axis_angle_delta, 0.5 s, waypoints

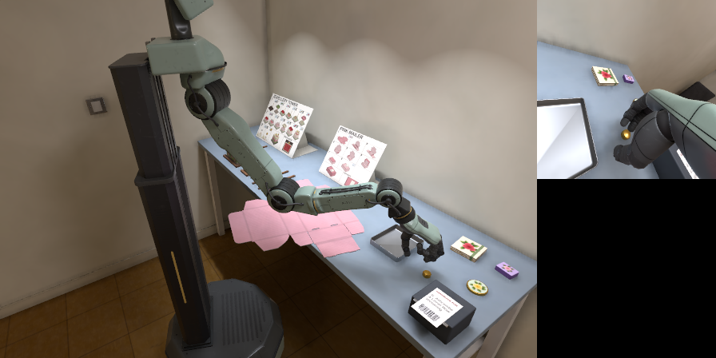R 697 -337 70, -2 1 -100, 90 -43 -2, 38, tips 20 27 149, 31 84 150, 8 85 150, -13 49 80. Base. Camera 137 -1033 824, 10 86 -50, 99 -15 -5

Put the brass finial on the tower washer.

position: 1.9 -4.1 -2.1; rotation: -0.15 -0.21 -0.97 4.8; gripper: 3.8; thumb: 0.0 0.0 0.0; index: 0.0 0.0 0.0; middle: 0.0 0.0 0.0; ring: 0.0 0.0 0.0
base: 0.0 0.0 0.0
